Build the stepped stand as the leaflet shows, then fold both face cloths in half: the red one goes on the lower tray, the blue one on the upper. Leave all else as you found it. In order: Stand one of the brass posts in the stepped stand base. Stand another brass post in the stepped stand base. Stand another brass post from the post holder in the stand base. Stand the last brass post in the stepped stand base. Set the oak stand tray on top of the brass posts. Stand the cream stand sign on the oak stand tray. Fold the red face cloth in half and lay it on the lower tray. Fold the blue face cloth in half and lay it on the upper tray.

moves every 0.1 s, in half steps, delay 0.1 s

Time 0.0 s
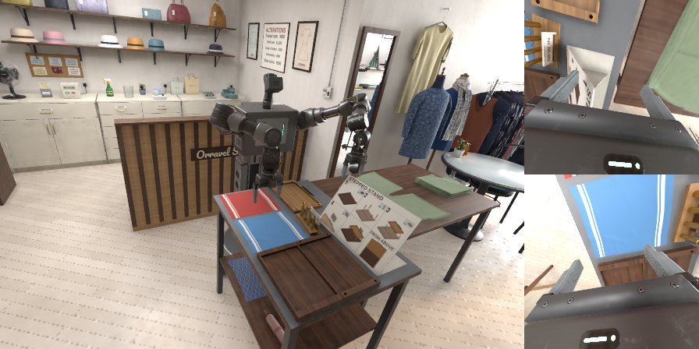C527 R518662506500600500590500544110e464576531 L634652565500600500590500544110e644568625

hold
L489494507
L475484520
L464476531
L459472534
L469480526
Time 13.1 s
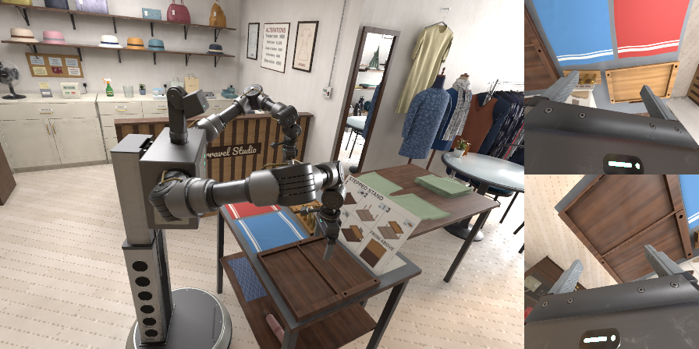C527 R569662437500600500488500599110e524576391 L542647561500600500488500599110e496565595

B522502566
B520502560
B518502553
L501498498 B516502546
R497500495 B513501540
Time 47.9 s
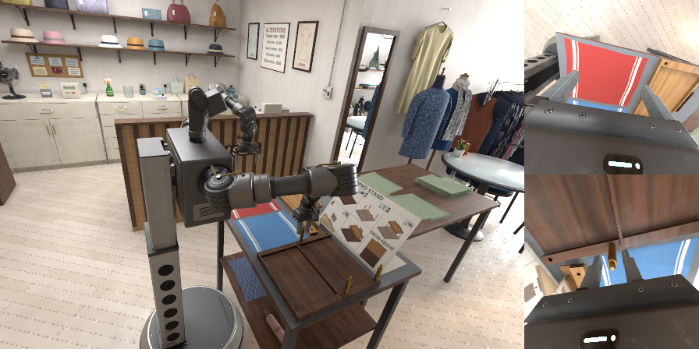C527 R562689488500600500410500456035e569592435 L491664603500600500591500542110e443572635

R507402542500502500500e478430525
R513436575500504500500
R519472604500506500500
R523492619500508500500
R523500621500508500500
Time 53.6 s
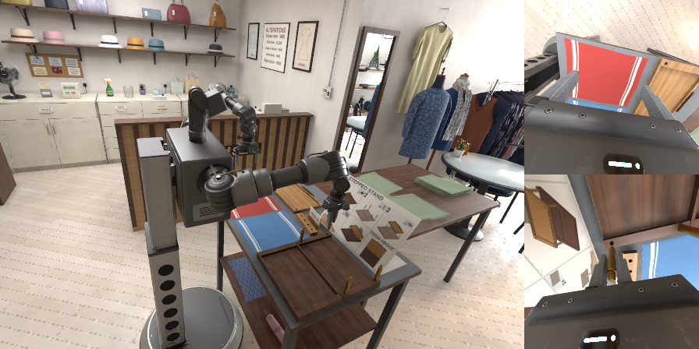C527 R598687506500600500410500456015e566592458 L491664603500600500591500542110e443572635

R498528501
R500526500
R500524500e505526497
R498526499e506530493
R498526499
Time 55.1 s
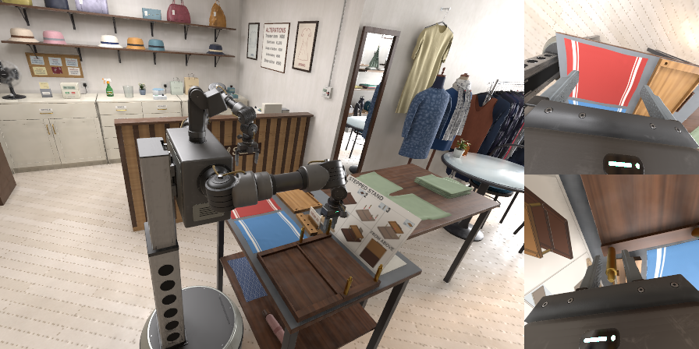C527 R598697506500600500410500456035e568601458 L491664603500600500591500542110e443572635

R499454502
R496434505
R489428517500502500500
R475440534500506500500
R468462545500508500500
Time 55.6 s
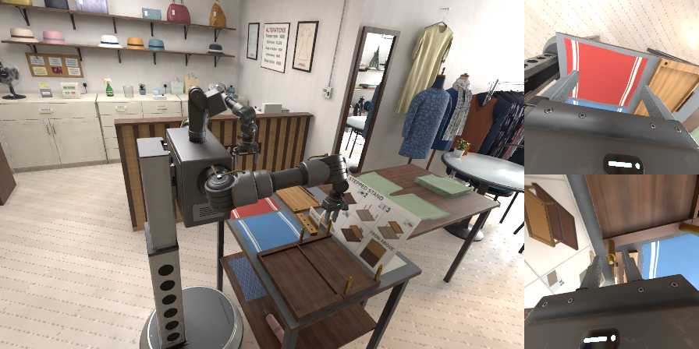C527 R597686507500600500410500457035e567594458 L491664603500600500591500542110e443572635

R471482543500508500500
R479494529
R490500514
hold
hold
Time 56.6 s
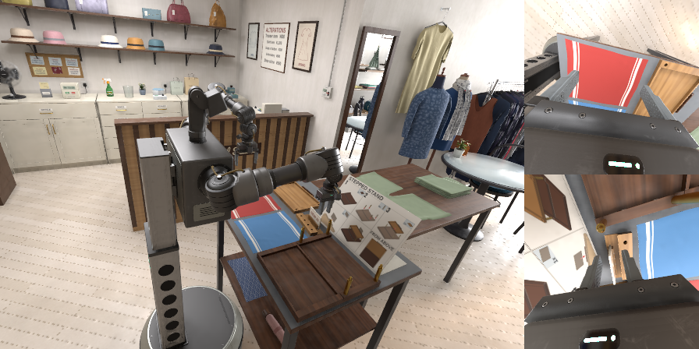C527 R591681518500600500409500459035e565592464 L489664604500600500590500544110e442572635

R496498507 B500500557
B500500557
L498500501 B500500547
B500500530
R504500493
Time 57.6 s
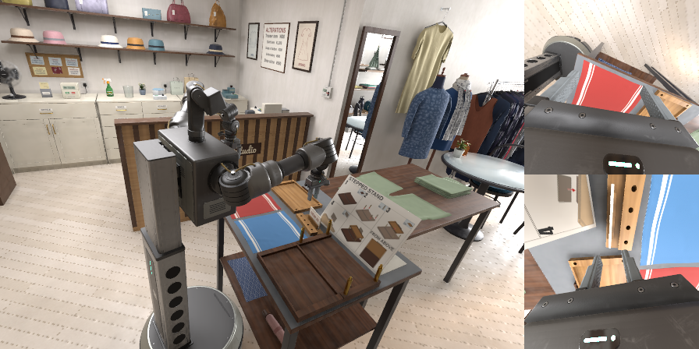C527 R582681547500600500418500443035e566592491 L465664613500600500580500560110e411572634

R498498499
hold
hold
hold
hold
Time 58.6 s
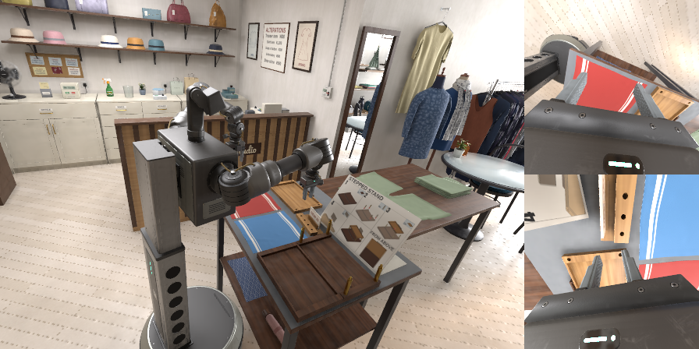C527 R575684553500600500416500446035e564594495 L475668613500600500582500558076e420573634

R422542573500514500500 L614550502500510500479e613526477
R429548565500514500500 L614548502501510498500e611528470
R440552555500512500500 L616548501501510498486
R461556534 L616548501501508498500
R480550517 L616548501501508498500
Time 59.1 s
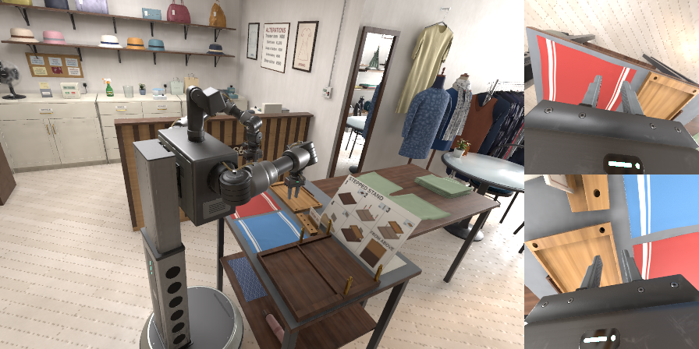C527 R558696568500600499411500455035e554604510 L502679614500600499586500551035e446580628

R496532505 L618548502501510498500
R499512502502500501500 L618550502501510498500e599564446
L606554500502508499500
L591560502502506499500
L562560502
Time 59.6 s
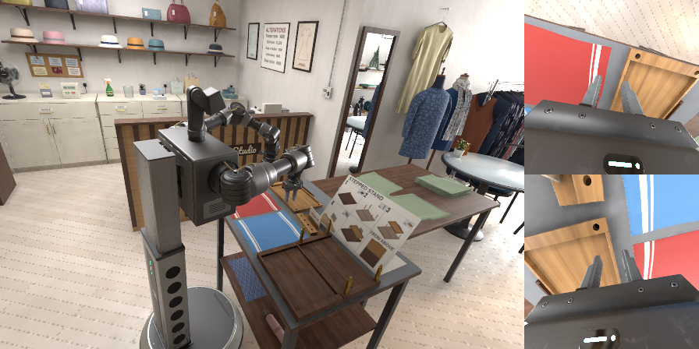C527 R557701570500600500410500456035e551609513 L528692614500600500589500545035e470593617

L532556503501502498500
L510536503
hold
hold
hold
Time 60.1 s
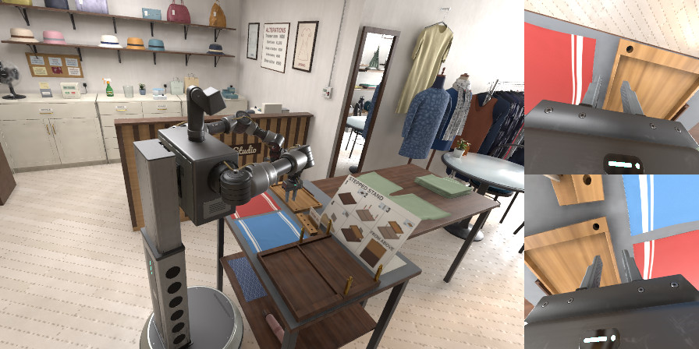C527 R557701570500600500410500456035e551609513 L535701615500600500590500544035e478603610

hold
R499520504500500500497 L503520503500502500497
R498540506 L502540507500502500489e506540495
R496556505 L502556507e507554496
R501554502501502498492 L501554504
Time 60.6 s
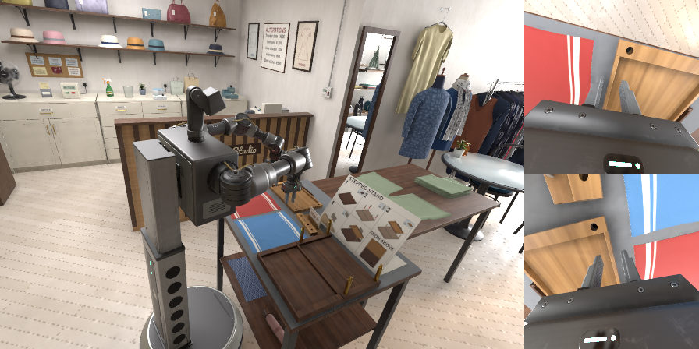C527 R557706570500600500410500456032e550612514 L535705615500600500590500543024e479606610

R499536502 L502536501
L501516498
R498500499500500500500
R498498499500500500476 L499500498500500500476
R500500500
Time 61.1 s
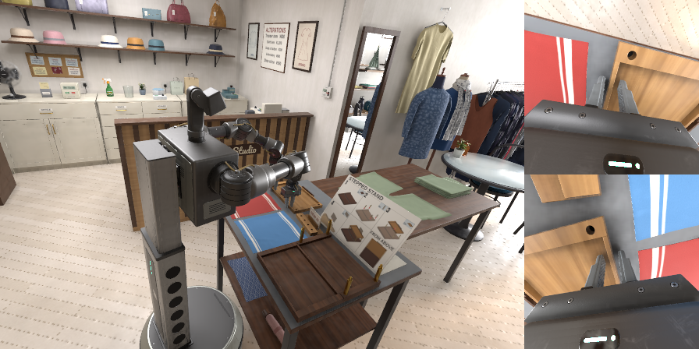C527 R557712571500600500410500456018e549617515 L535712616501600500590499543024e480613609

hold
hold
hold
hold
R499478498 L496476499
R493454494e514458489 L490452497
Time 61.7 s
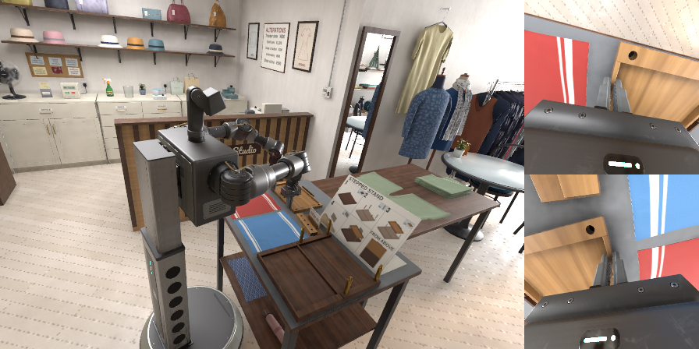C527 R557712571500600500410500456007e549617515 L535712616500600500590500543006e480613609

R477426487 L474424488
R457414477 L454412480
R440410470 L437408473
R434412468e519426470 L430412469
R431416465e509420476 L427416466
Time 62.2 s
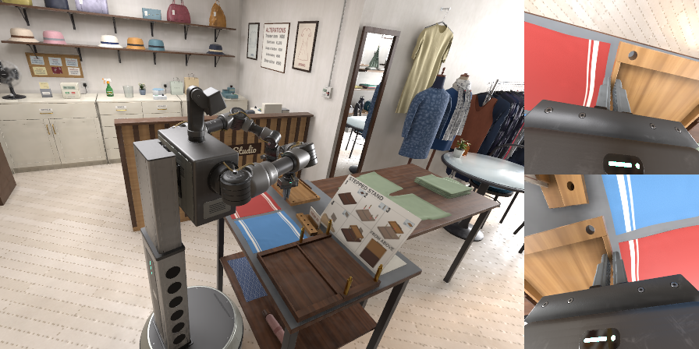C527 R548695567500600500410500457007e553605510 L526694611500600501590500544006e472600616

R434416462501498498500e505422476 L429416465499500498500
R443420454501496498500e505420470 L433418453499498498500
R458424444501492498500e507420461 L443424439501492498500
R485436429500486500500e518428445 L461436420500486500500
R508450423500482500500 L477450410500482500500e508460479
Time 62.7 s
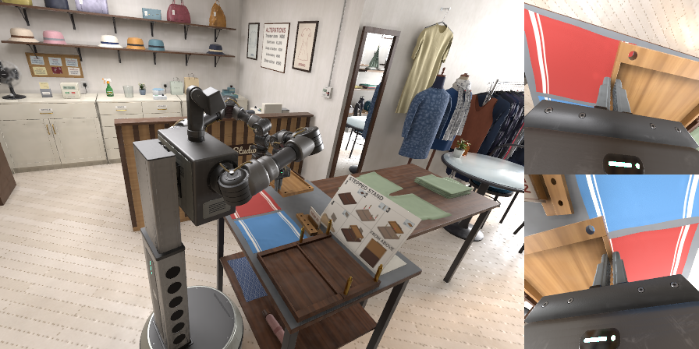C527 R535676556501600501412501453007e555586504 L511676600502600501588498547007e459586623

R523466430500482500500 L491466416500484500500e519460470
R524478447500484500500 L498478435500486500500e520460468
R515488469 L498488464e513472477
hold
hold
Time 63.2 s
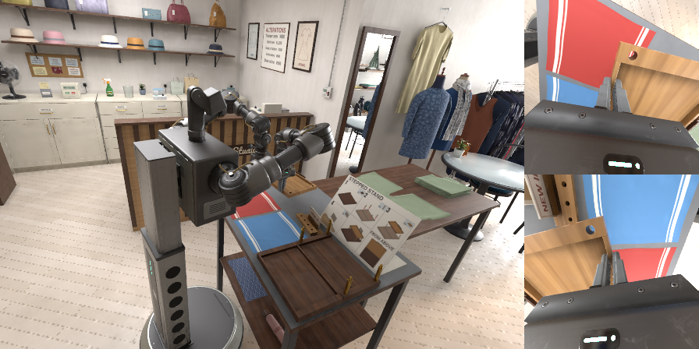C527 R539670544500600501418501443007e561578491 L510670585501600501582499557006e462578617

hold
hold
B500500497
B500500488
B500500474
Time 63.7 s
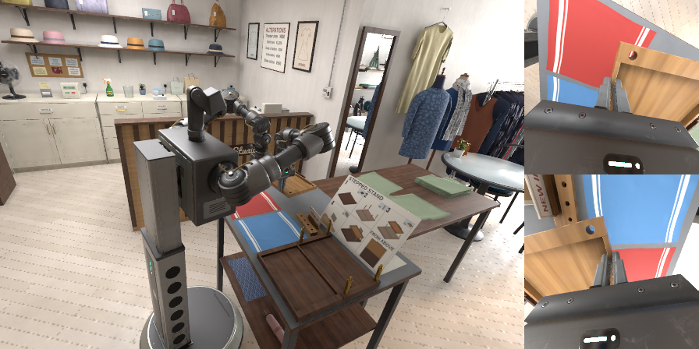C527 R539670544500600501418501443007e561578491 L510670585501600501582499557006e463577617

R504500495 L501500498 B500500460
B500500448
R507500492 B500500438
L501498498 B500500430
B500500425
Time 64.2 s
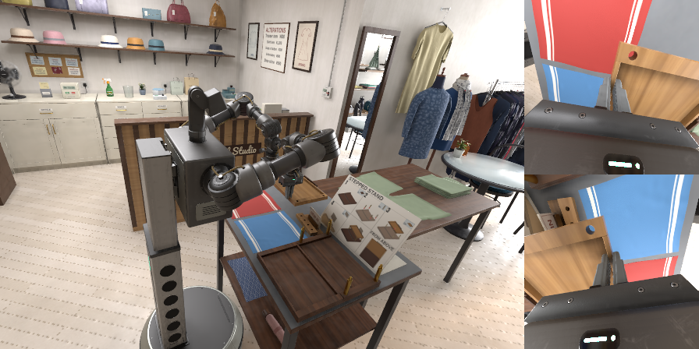C527 R547670524501600501409501458007e561578471 L527670569501600500591499542006e482577611

R501498496 B500500422
L498498499 B500500422
B500500423
B500500427
B500500436
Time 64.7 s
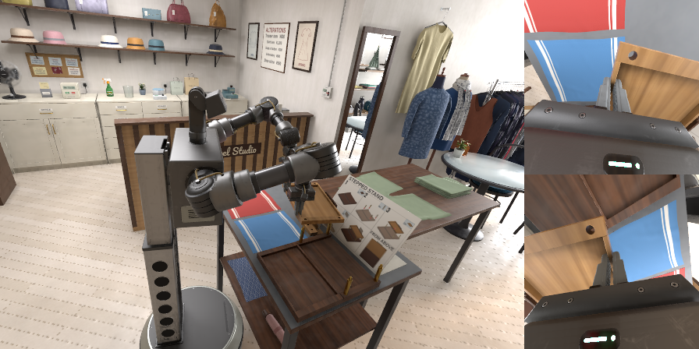C527 R554670491501600501401501485007e552578436 L547670540501600500599499515006e515577592

B500500446
L498500506 B500500456
R499498502 L498500508 B500500469
B500500482
hold
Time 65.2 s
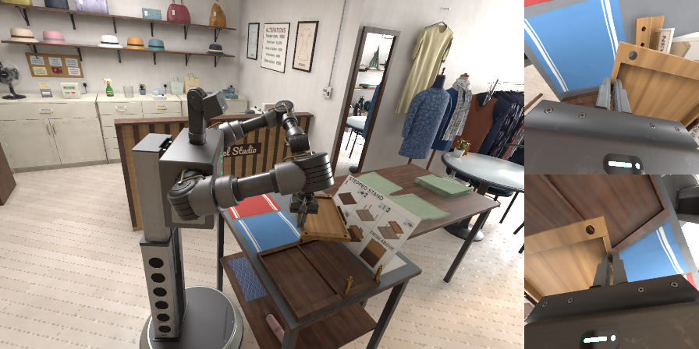C527 R553670470501600500400501502007e541578415 L554670520501600500600499498006e534577575

R501498502
L498498506
hold
hold
hold
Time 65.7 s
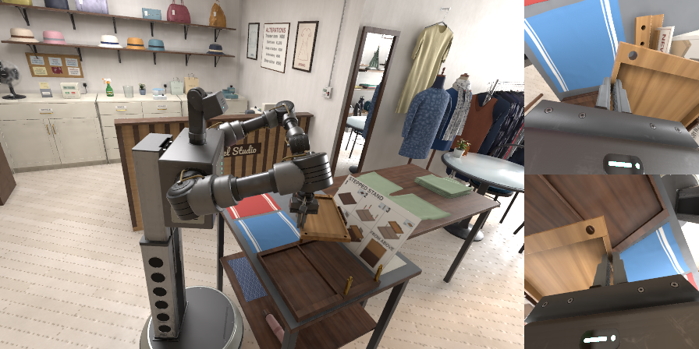C527 R553670471501600500400501502007e540578414 L554670520501600500600499498006e535577574

R511502483500494500500 L503502482500494500500
R525504464500488500500 L506504464500488500500
R545508438500482500500 L512508439500482500500
R557510421501476498500 L516508419501476498500
R563512412501474498500 L517510407501474498500
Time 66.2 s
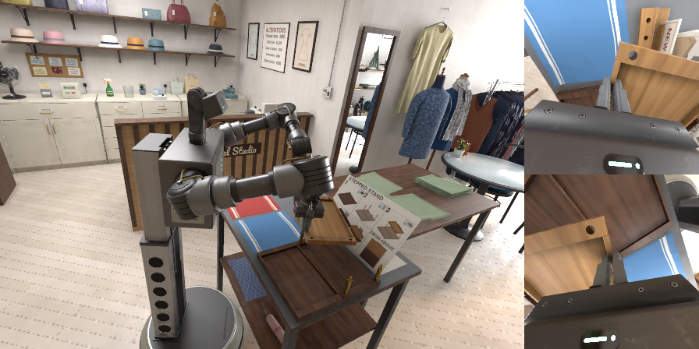C527 R559671463500600500400500493007e540579410 L556671513500600500600500507006e537579569

R565512413501474498500 L516510405501472498500
R567510415499472498500e492502458 L516510405499472498500e509516407
R567510415499472498500e491500466 L516510403499472498500e504516403
R566510417499474498500 L518510403499474498500e499518404
R564510419501474498500 L518510403499474498500e495522403
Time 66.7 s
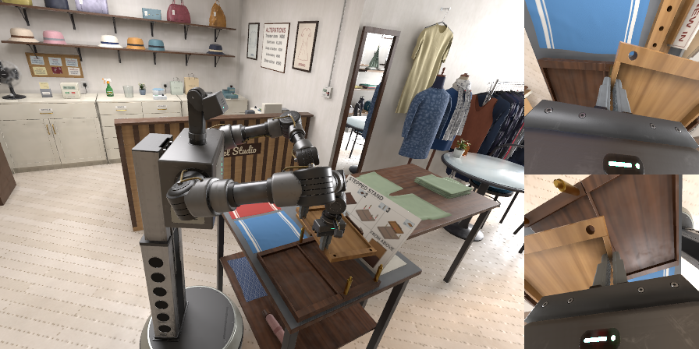C527 R575674443500600501405500470007e539581398 L560674490500600501595500530006e540583547

R553508432499478496500 L516508417499478498500e491516416
R540506449499484496500 L510506436499484498500e491516437
R522502473 L506502466499492498500e494506465
Le498504487
hold
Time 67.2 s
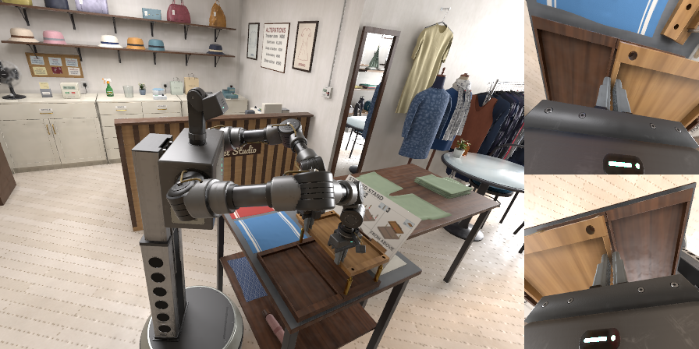C527 R585676430500600501410501456007e538582395 L563676475501600501590499544006e539587528

hold
L498496501500500500500
hold
hold
hold
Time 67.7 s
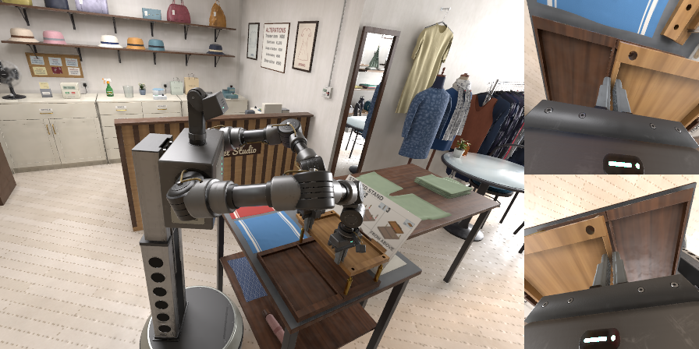C527 R585676430500600501410501456007e538582395 L563675475500600501590499544006e538587528

hold
L500498500
hold
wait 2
R504506501499500496500 L502508501499500498500
R506516502 L506520502499502496500
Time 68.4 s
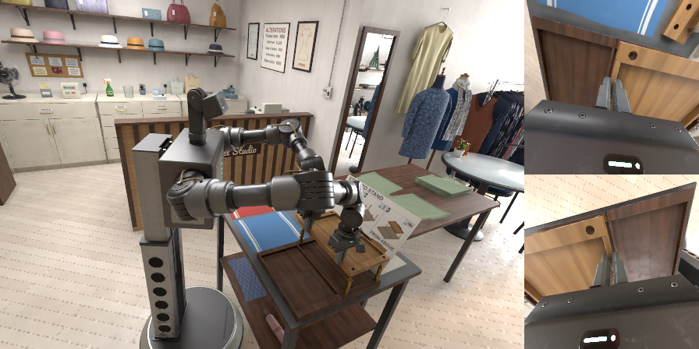C527 R585676430500600501410501456007e538582395 L563676475500600500590499544006e539587528

R506528502499502496500e509526498 L506530502
R504534501e511538493 L504534501
R502536501 L501534498
R500534500 L499532498
R498522499 L498520499
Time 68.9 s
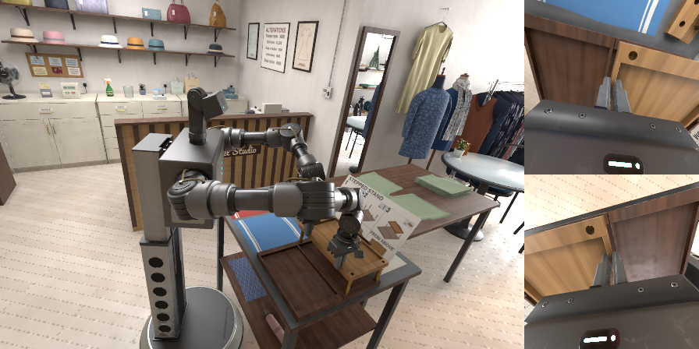C527 R586684430502600501410502457007e540588394 L564683475502600500590498543006e540592528

hold
hold
R502504501
hold
R500500500 L500500500500500500500
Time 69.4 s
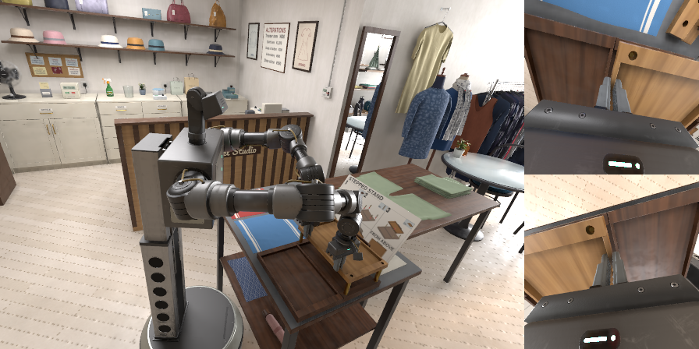C527 R586685430502600501410502457007e540590394 L564685475502600500590498543006e540594528

hold
hold
hold
R500498500 L500498500
hold
hold
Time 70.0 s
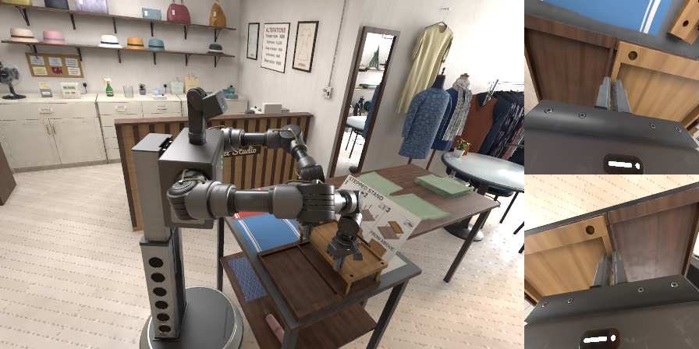C527 R585685430502600500410502457007e540590394 L564685475502600500590498543006e540594528

hold
R500500500500500500523 L500500500500500500523
hold
hold
hold
R500496500 L500496500
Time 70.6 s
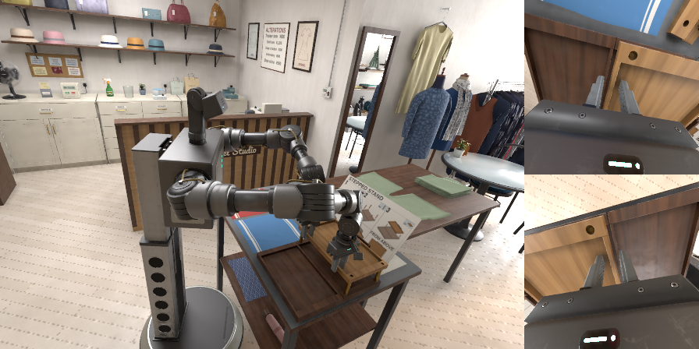C527 R586685430502600500410502457030e540590394 L564685475502600500590499543029e540594528

R500480500 L498480499501500498500
R499462502 L498462501
R499452502 L498450501
R499454502 L499452502
R500470500 L500470500
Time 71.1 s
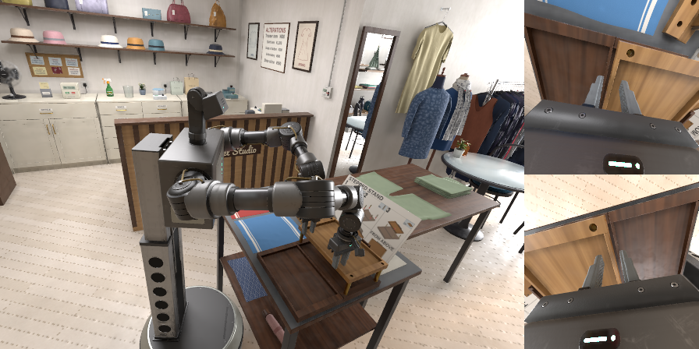C527 R586679430502600500410502457030e539586394 L564679475503600500590497543029e539590528

hold
hold
L500500500
hold
R498496501 L498496501
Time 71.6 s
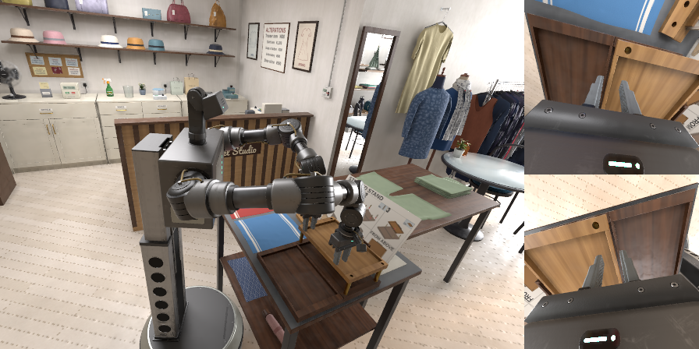C527 R586676430502600500410502457030e539584394 L564675475502600500590498543029e539587528

R499486502e500486500 L498488499e499486502
R500474500e500472500 L500474500e499472502
R500460500e500458500 L500460500e500458500
R498450499e498450499 L499450502e499450502
R499438502e498444499 L500440500e498444501
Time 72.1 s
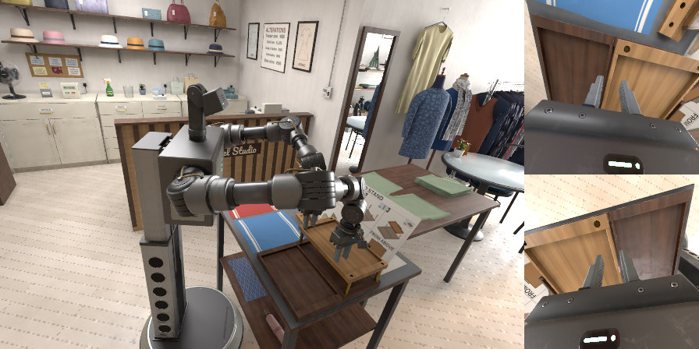C527 R586671430502600500410502457030e539580394 L564671475502600500590498543029e539583529

R500440500e498444499 L500440500e499444502
R500444500e498446499 L500444500e499446502
R500450500e500448500 L500448500e499448502
R500450500e500450500 L500450500e499450502
R500452500e500452500 L500452500e499452502
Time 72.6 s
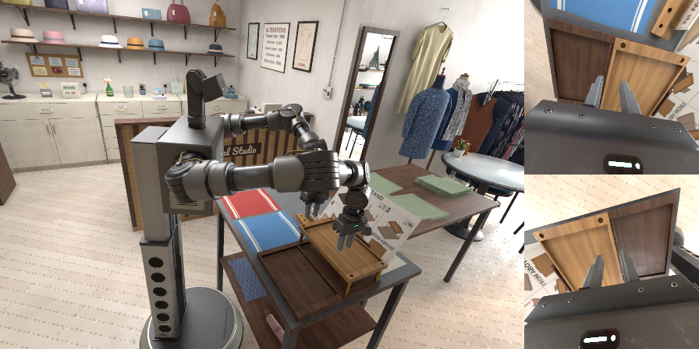C527 R586658430502600500410502457030e538567394 L564657475503600500590498543029e538570529

R500452500e500454500 L500454500e499454502
R499454502e500454500 L500456500e500454500
R499452502e500452500 L500454500e499452502
R500452500e500452500 L498452499e499452502
R500452500e501452498 L500450500e499452502
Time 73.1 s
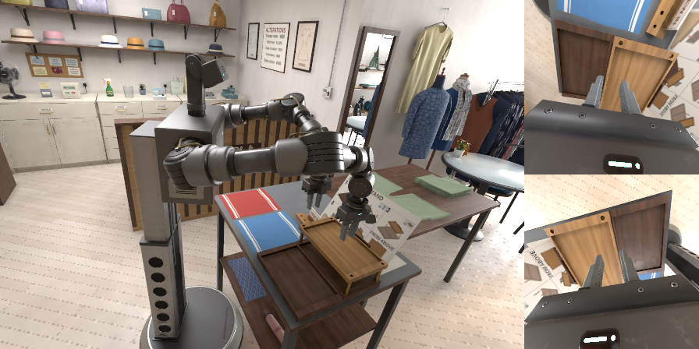C527 R586646430502600500410502457030e538556394 L564646475502600500590498543029e538559529

R500454500e501454498 L499452502e501452502
R500454500e501452498 L500454500e501452502
R500458500e500454500 L500458500e502454501
R500466500e502462501 L500466500e502462501
R498480499e500476500 L500480500e502478501
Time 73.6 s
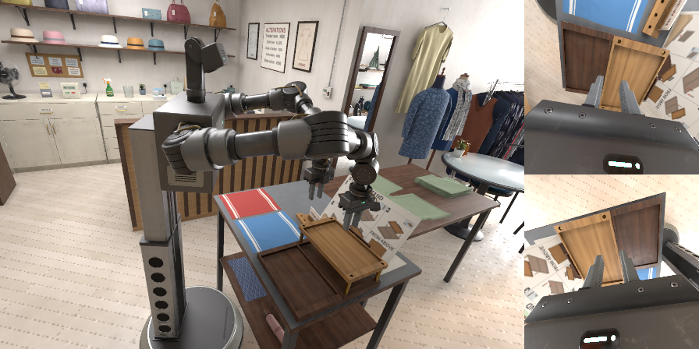C527 R586635430502600501410502457030e539544394 L564635475503600500590498543029e539547529

Le501492502
hold
hold
hold
R499498502 L498498501
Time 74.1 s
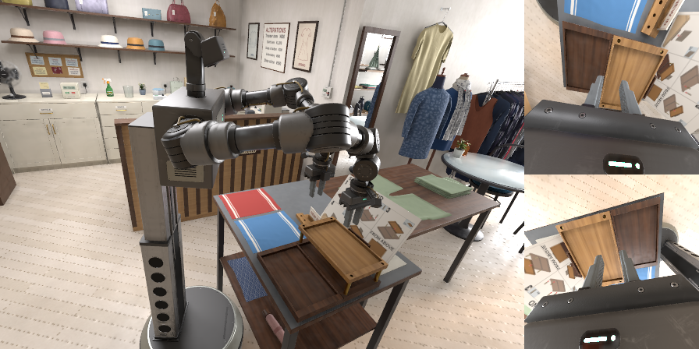C527 R586633430502600500410502457030e539541394 L564633475502600500590498543029e539545528

B500500501
B500500507
L500500500 B500500519
L501500502 B500500534
R500500506 B500500548
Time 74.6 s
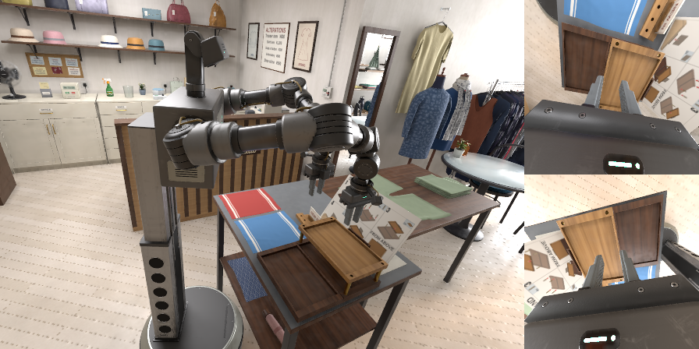C527 R587633435502600501411502454030e541541396 L564632479503600501589497546029e538545531

R502500509500498500500 L500500508 B500500560
L500500508 B500500568
R499498504 B500500574
R498498501 B500500576
L498498499 B500500577
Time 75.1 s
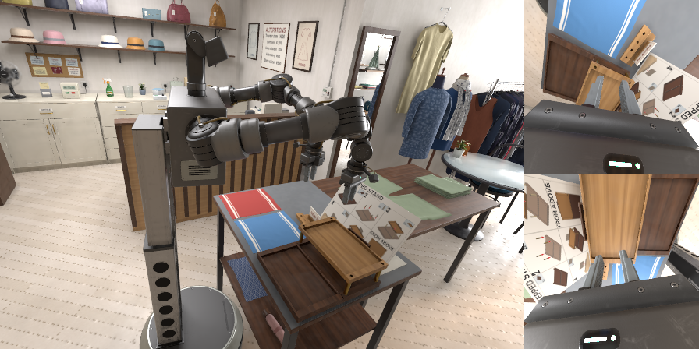C527 R595633473501600501425502434030e557541422 L562633510502600501575498566029e525545553

B500500575
B500500569
B500500561
B500500551
L499498496 B500500538
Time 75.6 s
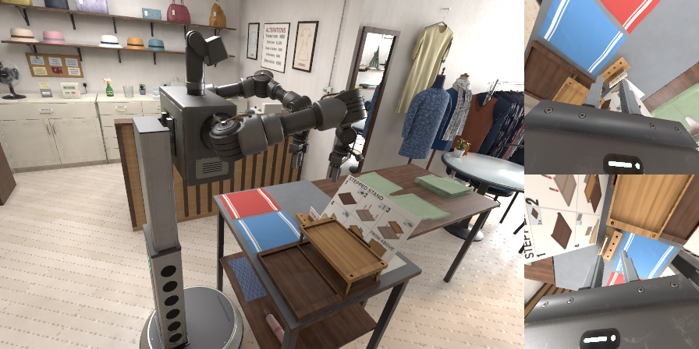C527 R593633514501600501444502417030e569541456 L551633542502600501557498582029e505545574

L500498494500500500500 B500500524
R502500494 B500500510
R502500492 L502500494
hold
hold
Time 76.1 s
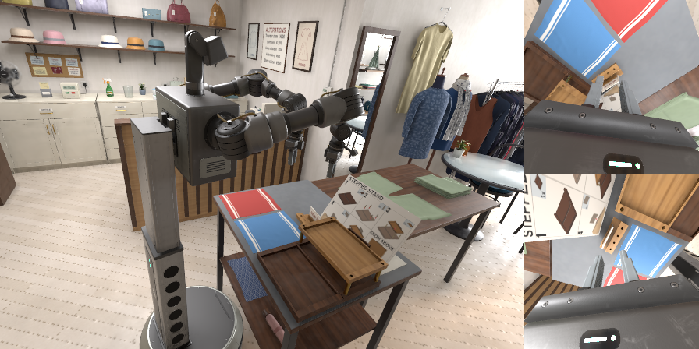C527 R591633523501600502449502414030e571541467 L548632548502600501552498586029e497545580

hold
hold
R496516505500508500500 L481502515500502500503
R497534510500516500500 L464504529500506500500
R495560517499526502500 L442506550500510500500
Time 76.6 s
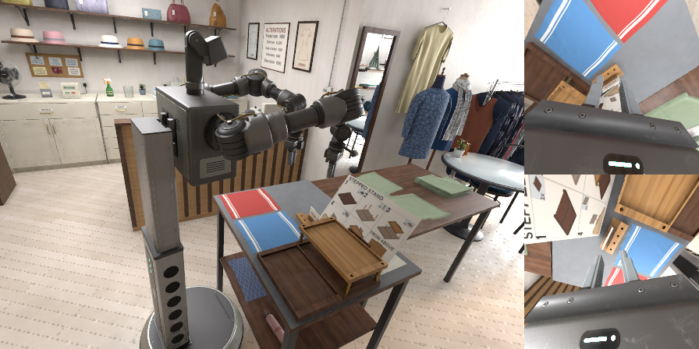C527 R591634523501600502446502416030e571542467 L546633549502600501552498585029e497545580

R493574525499532502500 L427508562499512502505
R490586528498538501500 L414510573499514502500
R490588528498540499500 L409510575499514502500e439492595
R490588526500540500500 L407508575499514502500e433492593
R491590524500540500500 L407508575499514502503e428494589
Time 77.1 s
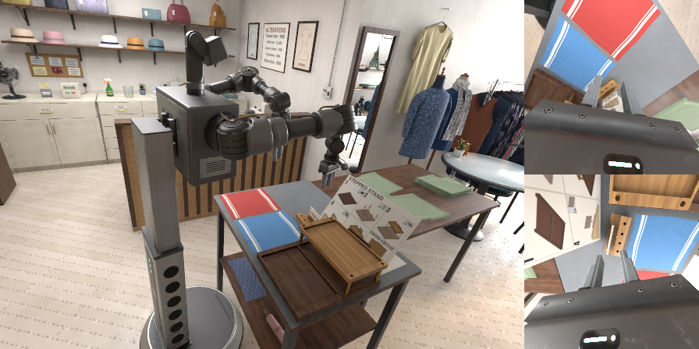C527 R589653529500600500425500434030e572556474 L528635565502600501561498579035e487544600

R493590525500540500500 L408508571499516502500e425498584
R492592527499540502500 L408510573499516502500e420500581
R493592525501536502500 L409510575499514502500e418502574
R494590521500530500500 L410510578499514502500e413502570
R495580511501520498500 L409510575499514502500
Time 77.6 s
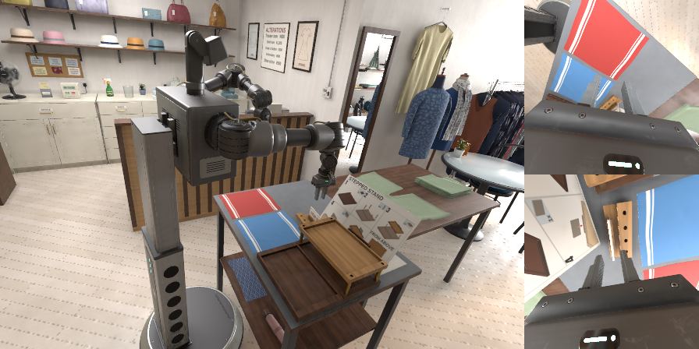C527 R587675535499600500408499461030e569574483 L506637582501600500570499571038e468543620

R496560505501510498500 L408508573500514500500
R498534499 L407510575500514500500
L410510573501514502500
L412510572501514502500e396510540
R500500500 L416508567499514502500e394508533
